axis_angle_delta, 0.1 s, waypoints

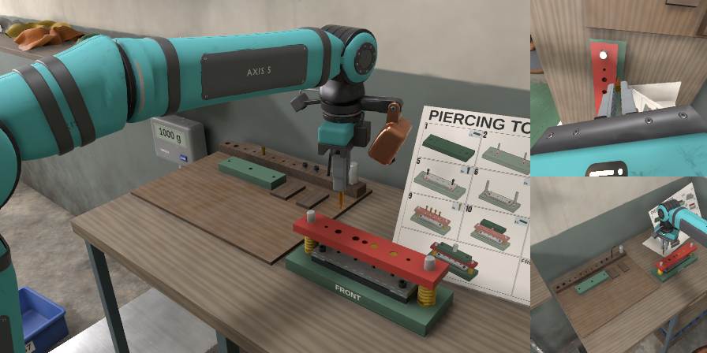R 629 -277 171, 0 1 -100, 100 -2 0, 10. Base. Camera -111 -486 572, 81 39 -45, 40 -91 -6

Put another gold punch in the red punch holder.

position: -4.9 -4.1 -1.0; rotation: -0.39 0.57 -0.72 0.5; gripper: 0.0
base: 0.1 0.0 0.0
